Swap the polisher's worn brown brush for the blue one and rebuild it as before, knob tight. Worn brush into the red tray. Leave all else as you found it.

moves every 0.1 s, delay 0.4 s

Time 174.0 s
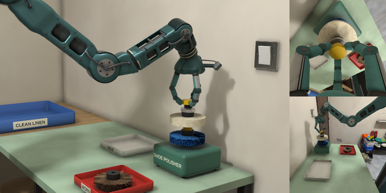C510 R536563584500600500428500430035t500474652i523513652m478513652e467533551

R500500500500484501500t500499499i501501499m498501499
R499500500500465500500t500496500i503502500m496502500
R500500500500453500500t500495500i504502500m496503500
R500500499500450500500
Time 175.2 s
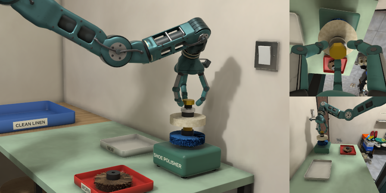C510 R535563584500600500537500407050t500467652i529517652m471517652e479516550

R500500500500515500500t500504500i497498500
R500500500500533500500t500501500i497498499m503498499
R500501500500546500500t500511495i485491493m516491492
R500500500500550500500t500521490i474485485m527485484
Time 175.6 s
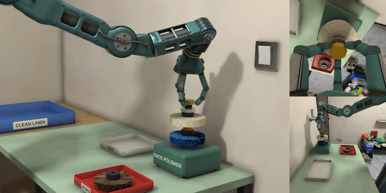C510 R535563584500600500547500412040t500472652i525515652m476514652e481513551

R499500500500551500500t500517493i479488490m522487489
R499499500500551499500t500518492i477487488m524486487
R499499500500550499500t500521490i474485485m527484484
R499499500500548500500t500519491i477486487m524486486
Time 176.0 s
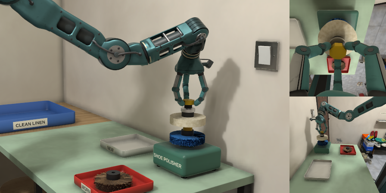C510 R536563584500600499492499400035t500474651i523513651m478513651e474525549

R499499500500534500500t500508497i490494496m511494496
Rt500499500i501500500m499500500
Rt500499500
R499500500500499500500t500498500i501501500m499501500
